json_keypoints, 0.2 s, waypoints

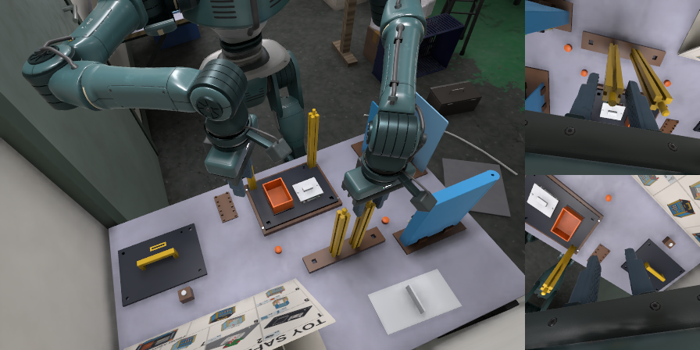R 516 -166 304, 0 0 -100, 78 -62 0, 32. L 610 53 210, 0 1 -100, 1 -100 -1, 35. Base. Camera 843 -202 768, -57 13 -81, 35 93 -10
{"right": {"points": [515.7, -165.4, 424.0, 495.5, -149.6, 304.0, 535.9, -181.6, 304.1]}, "left": {"points": [610.7, 52.0, 330.2, 610.4, 25.4, 210.0, 610.1, 79.9, 210.4]}, "base": [0.0, 0.0, 0.000]}

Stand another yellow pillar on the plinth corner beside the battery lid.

{"right": {"points": [515.4, -165.8, 423.3, 495.0, -150.0, 303.3, 535.7, -181.5, 303.3]}, "left": {"points": [610.3, 52.7, 315.8, 610.2, 25.2, 195.9, 609.9, 79.7, 195.8]}, "base": [-0.3, -0.4, 0.000]}
